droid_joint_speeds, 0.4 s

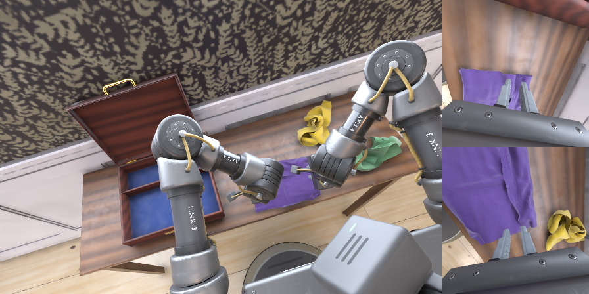R joints 115 2 -126 141 -66 -23 140, 407 -141 56, 38 -5 -92, 91 -12 39, 22. L joints 109 0 -117 132 -70 -24 122, 431 65 55, 42 -5 -91, 90 -12 42, 19. Torso joints 608. Base. Camera 128 145 883, 51 -1 -86, -26 -95 -15

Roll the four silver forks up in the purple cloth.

[0.05, 0.41, 0.16, -0.13, 0.22, 0.59, -0.59, 0.76, 0.10, 0.14, 0.12, -0.06, 0.13, 0.56, -0.20, 0.78, 0.002, 0.000, 0.000, 0.000]
